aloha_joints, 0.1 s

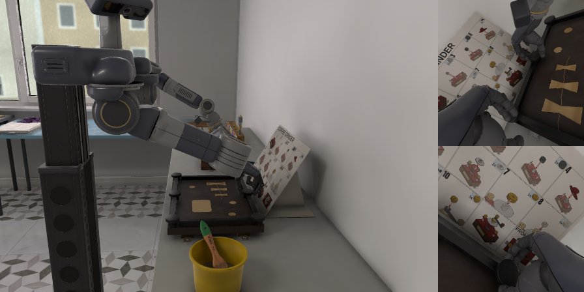R joints -7 66 -92 77 30 -81 91, 472 125 72, 0 1 -100, 100 1 0, 35, tips 13 21 124, 24 71 125, 6 71 125, -10 43 56, -22 42 51. L joints 87 98 -117 103 122 -32 -48, 410 340 129, 0 0 -100, -76 64 0, 30, tips 15 -24 124, 24 -69 126, 6 -69 125, -10 -40 66, -22 -39 60. Torso joints 607. Base. Camera 244 -1005 555, 10 96 -26, 100 -10 2
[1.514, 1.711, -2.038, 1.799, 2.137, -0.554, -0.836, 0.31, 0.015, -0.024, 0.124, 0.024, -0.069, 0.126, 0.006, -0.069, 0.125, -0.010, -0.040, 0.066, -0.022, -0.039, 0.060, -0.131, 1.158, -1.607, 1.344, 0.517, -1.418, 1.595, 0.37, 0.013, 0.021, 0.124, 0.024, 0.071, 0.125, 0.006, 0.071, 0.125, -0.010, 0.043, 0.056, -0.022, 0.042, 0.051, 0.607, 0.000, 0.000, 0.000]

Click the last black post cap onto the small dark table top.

[1.511, 1.709, -2.037, 1.793, 2.140, -0.558, -0.837, 0.32, 0.015, -0.024, 0.125, 0.024, -0.069, 0.126, 0.006, -0.070, 0.126, -0.010, -0.040, 0.066, -0.021, -0.039, 0.059, -0.135, 1.148, -1.621, 1.325, 0.514, -1.398, 1.601, 0.21, 0.018, 0.059, 0.110, 0.022, 0.052, 0.119, 0.006, 0.053, 0.118, -0.010, 0.044, 0.056, -0.022, 0.042, 0.051, 0.606, 0.000, 0.000, 0.000]
